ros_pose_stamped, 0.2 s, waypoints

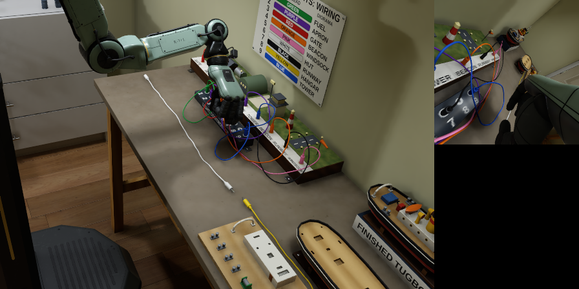R 525 -106 98, -24 -8 -97, 19 -98 3, 12, tips 22 34 129, 23 78 131, 7 52 89, -13 49 80. Base. Camera -91 -1141 916, 41 69 -60, 89 -44 10
pose: {position: {x: 0.5254, y: -0.1061, z: 0.0975}, orientation: {x: 0.987, y: 0.092, z: -0.125, w: 0.028}}
gripper: {position: 0.0117}
thumb: {thumb_x: 0.0221, thumb_y: 0.0343, thumb_z: 0.1290}
index: {index_x: 0.0232, index_y: 0.0781, index_z: 0.1307}
middle: {middle_x: 0.0074, middle_y: 0.0520, middle_z: 0.0890}
ring: {ring_x: -0.0133, ring_y: 0.0486, ring_z: 0.0797}
base: {forward: 0.0000, left: 0.0000, turn_left: 0.000}

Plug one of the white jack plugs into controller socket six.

pose: {position: {x: 0.5103, y: -0.1409, z: 0.0913}, orientation: {x: 0.992, y: -0.066, z: -0.104, w: 0.011}}
gripper: {position: 0.0118}
thumb: {thumb_x: 0.0222, thumb_y: 0.0336, thumb_z: 0.1296}
index: {index_x: 0.0228, index_y: 0.0784, index_z: 0.1303}
middle: {middle_x: 0.0074, middle_y: 0.0521, middle_z: 0.0892}
ring: {ring_x: -0.0133, ring_y: 0.0483, ring_z: 0.0796}
